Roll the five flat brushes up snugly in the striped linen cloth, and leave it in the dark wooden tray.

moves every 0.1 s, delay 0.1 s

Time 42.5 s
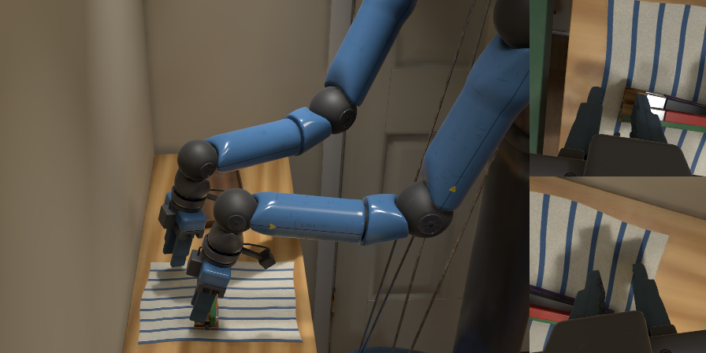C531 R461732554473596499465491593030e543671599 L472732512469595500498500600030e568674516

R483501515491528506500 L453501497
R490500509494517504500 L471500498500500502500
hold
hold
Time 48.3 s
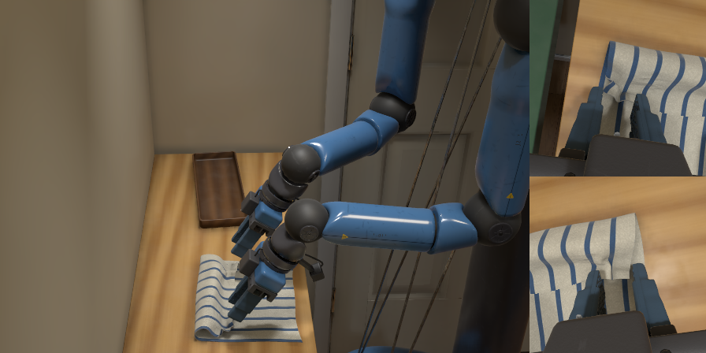C531 R499731560457590499498501600030e577682620 L500731512456590500498500600030e604682518

R545504502501500469500 L547504499500500469500
R542502502501500471500 L544503499500500471500
R527501501501500482500 L528501500501500482500
hold
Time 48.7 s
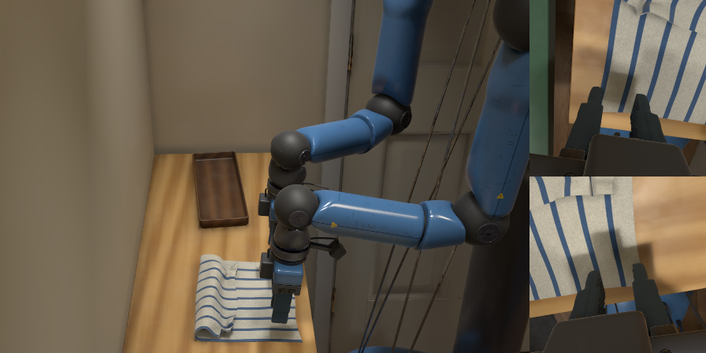C531 R517732560497600499498501600030e575682617 L518732512497600500498500600030e599682517

L503500500500500498500
L501500500
R502502501 L501502500
R509514502 L509514501
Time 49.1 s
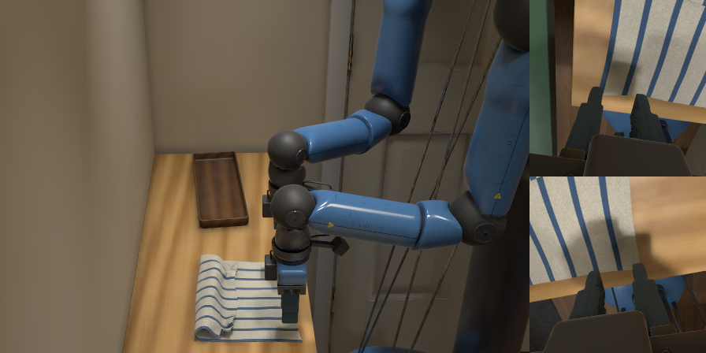C531 R519732560500600500498500600030e575682617 L520732512500600500498500600030e599682517

R516526502 L517526502
R513526501 L514526502
R506520501 L506520501
R501513500 L501513500
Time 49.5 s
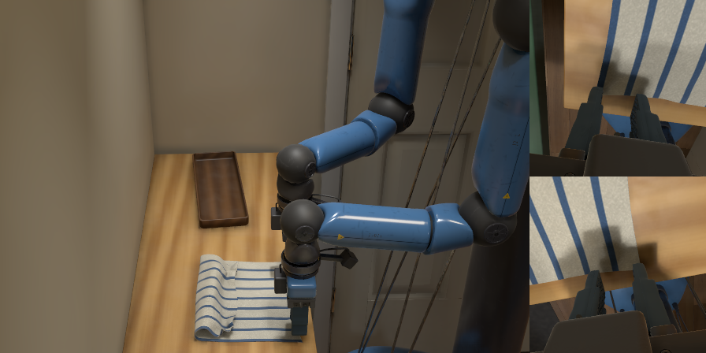C531 R523742561500600500498500600030e577682620 L525742512500600500498500600030e604682518

R499507500500500500470 L499507500500500500470
R500502499 L499502501
R500501497 L500501503
R500501495 L500501505
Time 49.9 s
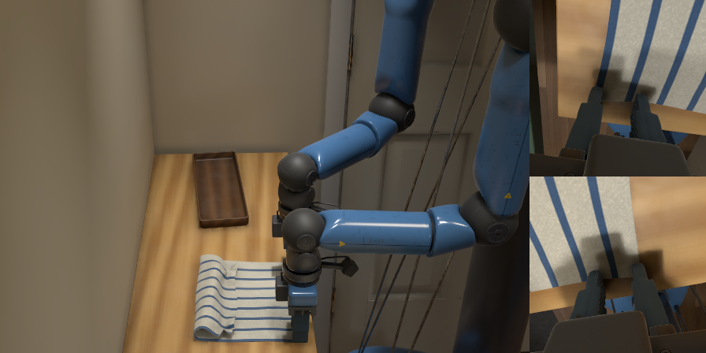C531 R524744560499600500498500600015e577682619 L525744513500600500498500600020e604682518

R500501496 L500501505
R500501497 L501502503
R500501497 L501502503
R500501498
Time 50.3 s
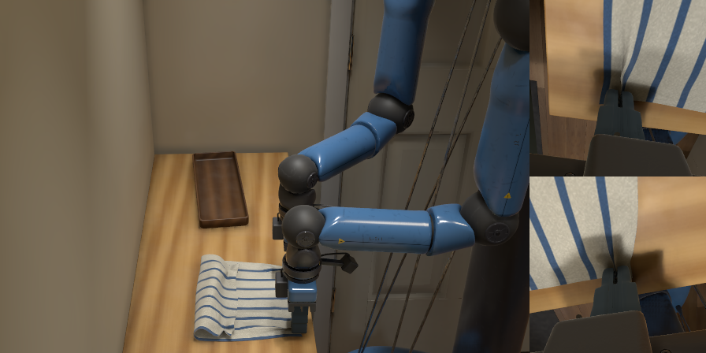C531 R524744558499600500498500600002e576682618 L525744515500600500498500600002e605682518

hold
hold
R491487499500500502500 L492488501500500503500
R482474499499500505500 L483475500500500505500
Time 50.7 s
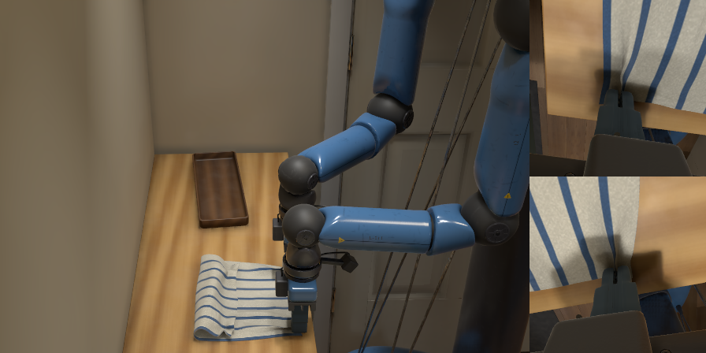C531 R523744558499600500498500600002e576682618 L524744515499600500498500600002e605682518

R479469500500500507500 L478469499500500506500
R478470500500500507500 L476469499500500507500
R475472499500500507500 L474471500500500507500
R472475499500500506500 L471474500500500506500
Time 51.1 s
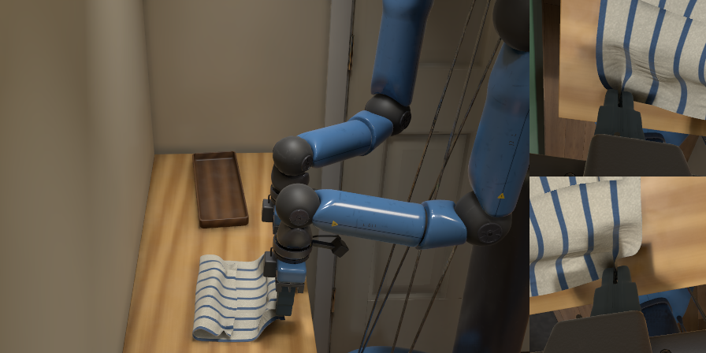C531 R513731558489599499498500600002e573682616 L514730515489599500498500600002e599682518

R470477499500500505500 L470477499500500505500
R469479499500500505500 L469479499500500505500
R467484500500500505500 L467483499500500504500
R466489499500500503500 L465489499500500503500
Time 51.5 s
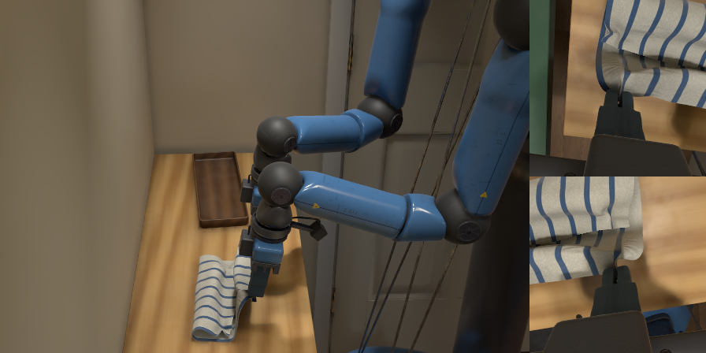C531 R500721557481598499498500600002e567681611 L501720515481598500498500600002e588681517

R465494499 L463494499
R464499499 L463499499
R465505499 L465506499
R468511499500500500500 L467512499500500500500
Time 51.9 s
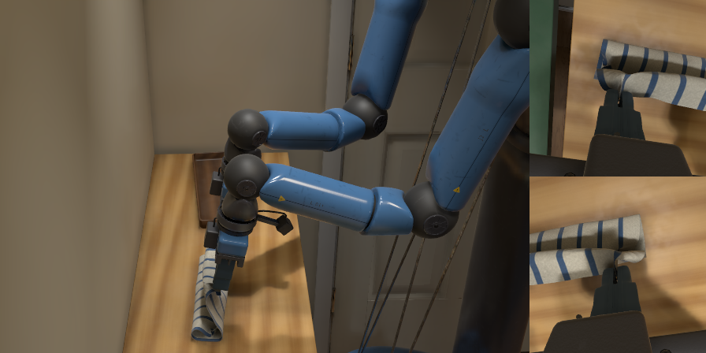C531 R484719557480598500498500600002e557678605 L484719515480598500498500600002e573676517

R472518499500500499500 L471518500500500499500
R476522499500500498500 L476523500500500498500
R481523500500500498500 L481524500500500498500
R485522500500500498500 L485522499
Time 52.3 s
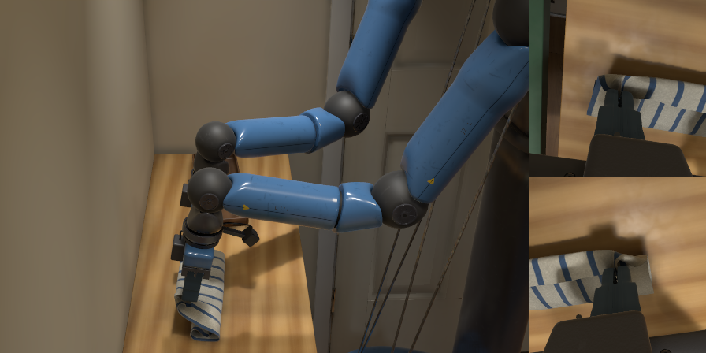C531 R472728557482598500498500600002e548674601 L472728515483598500498500600002e561671517

R489521499 L488521500500500499500
R491520499499500499500 L491520500500500498500
R492519500499500499500 L492519500
R492518500500500499500 L492518500500500499500
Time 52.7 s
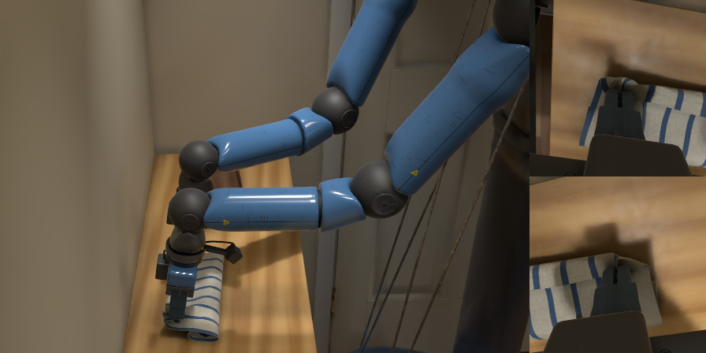C531 R467738557485599499498500600002e542671599 L467738514485599500498500600002e554666517

R495511500 L495512500
R499504500500500500520 L498504499500500500520
R501501502 L501500498
R501500504 L501499496
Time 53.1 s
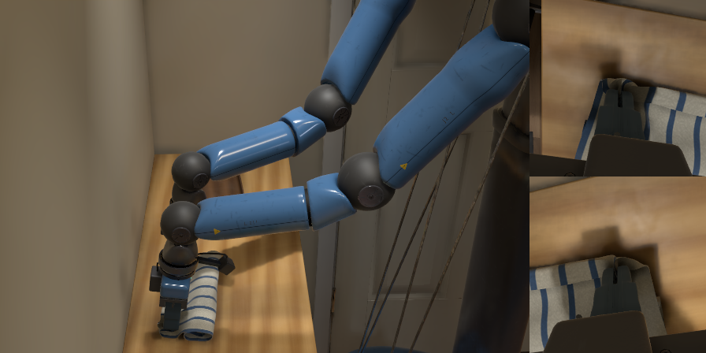C531 R465742557486599500498500600002e541670599 L465742514486599500498500600002e551664516

R500499505 L501500496
R500499504 L500500496
R500500502
hold
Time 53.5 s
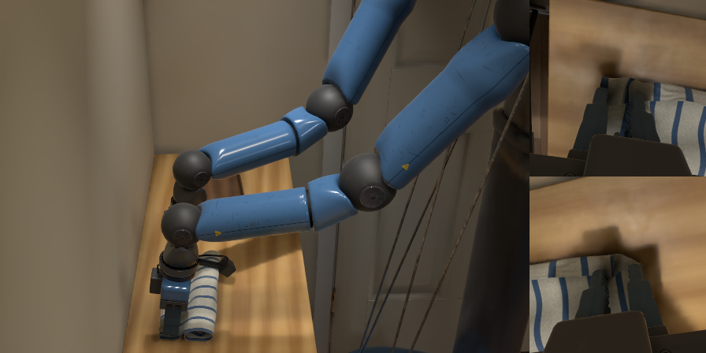C531 R465742559486599500498500600022e541670599 L465742512486599500498500600022e551664516

hold
hold
hold
hold
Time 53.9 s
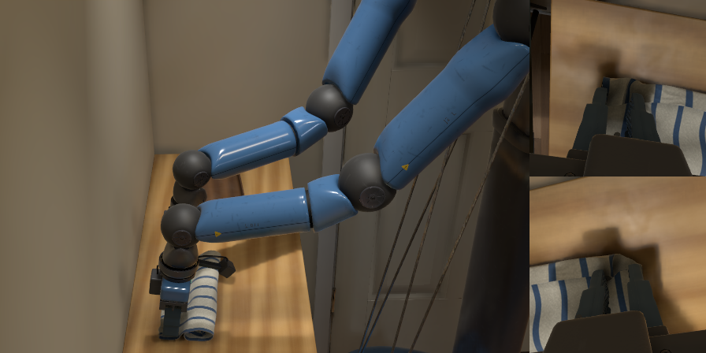C531 R465742559486599500498500600022e541670599 L465742512486599500498500600022e551664516

hold
R500480500500499500540 L501480499500500500508
R501463498500495499540 L504461498
R506469492502485498540 L521462492
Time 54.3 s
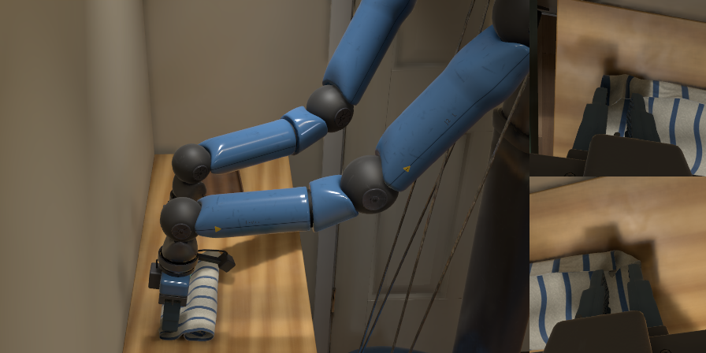C531 R465734558486599499495500600022e542671600 L466734512486599500498500600022e554666516

R510482487504474498540 L538470486
R511491483504468498540 L549476481500500501500
R510496482504467497529 L553479479
R510499482504467497500 L555481478500500501500
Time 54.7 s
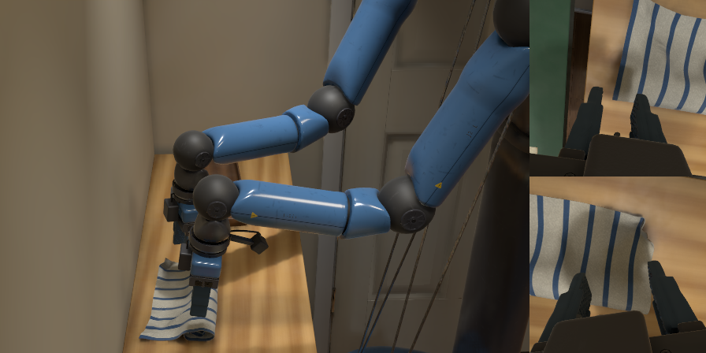C531 R469729551490600500452495587067e541670597 L485722504484599500499500600030e573676514

R510499483503467497500 L555481478
R511499484502467497500 L556481478
R510498483502467497500 L554481480500500500500
R510498483502467497500 L535488487
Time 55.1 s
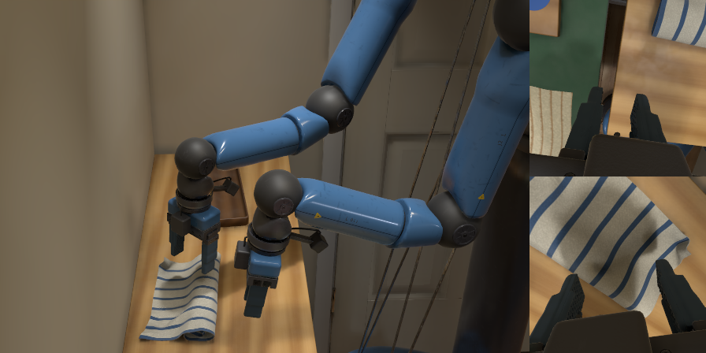C531 R474728544495600500415496552072e540668592 L509713495482598500499500600030e592681514

R511499483501467497500 L513496495
R510500483501467497500
R509499483501468497500
R506499490500480498500
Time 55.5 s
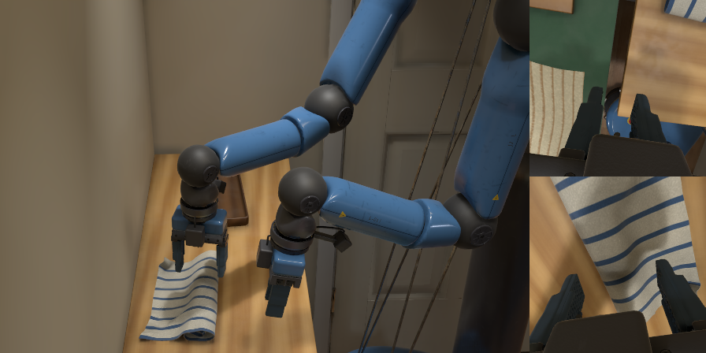C531 R478728536499600500400499504072e539665588 L512712493483598500499500600030e594682515

hold
R501499500500499500500
hold
hold
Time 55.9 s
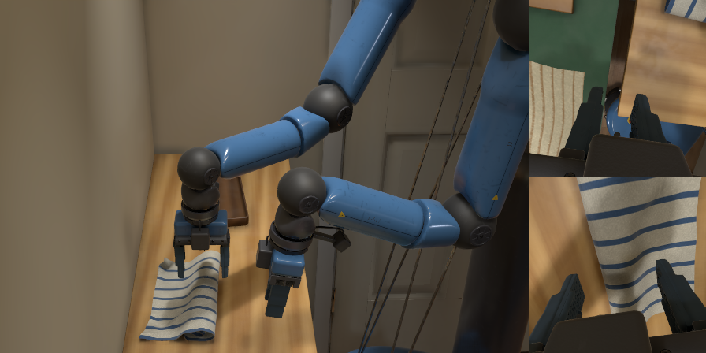C531 R479728535500600500400500498072e539665587 L512712493483598500499500600030e594682515

hold
R500519500
R501536500
R501534500
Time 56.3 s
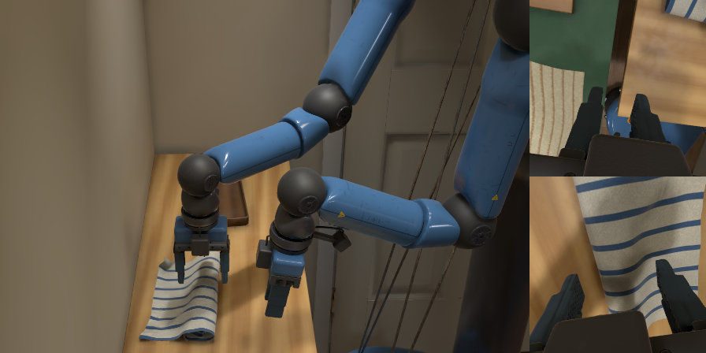C531 R479736535500600500400500498072e539664587 L512712493483599500499500600030e594682515

R500524500
R500514500
R501506500
R500502500
